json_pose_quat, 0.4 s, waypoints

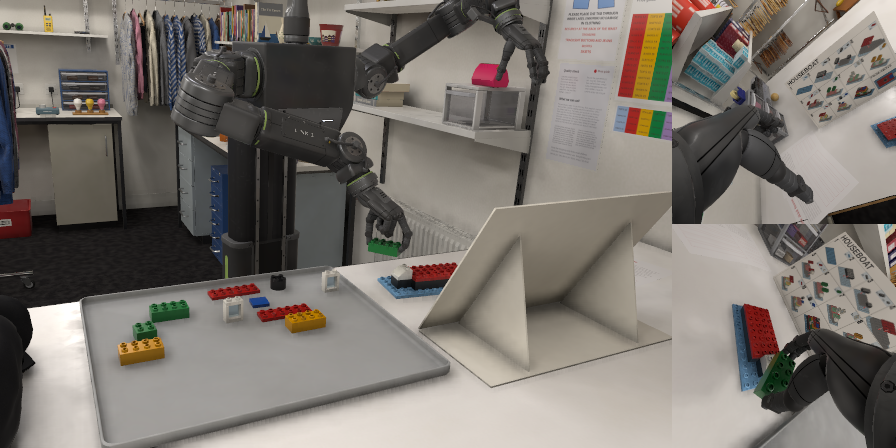R 491 -48 91, -1 0 -100, 88 48 -1, 58, tips 13 5 104, 20 76 105, 5 76 105, -8 35 48, -18 34 43. L 499 299 424, 0 0 -100, -100 0 0, 81, tips 13 10 103, 18 -89 104, 3 -89 105, -11 -90 102, -24 -88 86. Base. Camera 1326 -808 471, -76 58 -29, 59 81 5
{"right": {"position": [0.491, -0.048, 0.091], "rotation": [0.002, -0.508, -0.861, 0.003], "gripper": 0.058, "thumb": [0.013, 0.005, 0.104], "index": [0.020, 0.076, 0.105], "middle": [0.005, 0.076, 0.105], "ring": [-0.008, 0.035, 0.048], "little": [-0.018, 0.034, 0.043]}, "left": {"position": [0.499, 0.299, 0.424], "rotation": [0.000, -0.708, 0.706, 0.000], "gripper": 0.081, "thumb": [0.013, 0.010, 0.103], "index": [0.018, -0.089, 0.104], "middle": [0.003, -0.089, 0.105], "ring": [-0.011, -0.090, 0.102], "little": [-0.024, -0.088, 0.086]}, "base": [0.000, 0.000, 0.000]}

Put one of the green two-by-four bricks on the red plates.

{"right": {"position": [0.534, 0.025, 0.088], "rotation": [0.000, -0.697, -0.717, 0.004], "gripper": 0.043, "thumb": [0.015, 0.037, 0.099], "index": [0.019, 0.061, 0.105], "middle": [0.005, 0.058, 0.102], "ring": [-0.008, 0.035, 0.047]}}
